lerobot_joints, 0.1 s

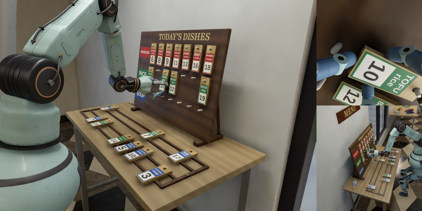R joints -34 39 115 38 -66 -15, 576 253 956, 98 0 -21, 21 -1 98, 48, tips 0 -27 145, 31 16 146, -31 15 146. Torso joints 253. Base. Camera -85 -668 1201, 54 79 -29, 82 -57 1
{"j1.pos": -34.4, "j2.pos": 39.3, "j3.pos": 115.1, "j4.pos": 38.3, "j5.pos": -66.1, "j6.pos": -15.2, "grip.pos": 34, "thumb_x.pos": 0.0, "thumb_y.pos": -27.3, "thumb_z.pos": 144.7, "index_x.pos": 31.3, "index_y.pos": 15.5, "index_z.pos": 146.1, "middle_x.pos": -30.7, "middle_y.pos": 15.4, "middle_z.pos": 146.4, "t1.pos": 252.8, "forward.pos": 0.0, "left.pos": 0.0, "turn_left.pos": 0.0}

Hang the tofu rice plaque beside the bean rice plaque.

{"j1.pos": -34.9, "j2.pos": 38.3, "j3.pos": 117.2, "j4.pos": 38.0, "j5.pos": -66.7, "j6.pos": -14.1, "grip.pos": 48, "thumb_x.pos": 0.0, "thumb_y.pos": -44.3, "thumb_z.pos": 145.7, "index_x.pos": 43.3, "index_y.pos": 23.5, "index_z.pos": 146.1, "middle_x.pos": -42.7, "middle_y.pos": 23.4, "middle_z.pos": 146.4, "t1.pos": 252.8, "forward.pos": 0.0, "left.pos": 0.0, "turn_left.pos": 0.0}
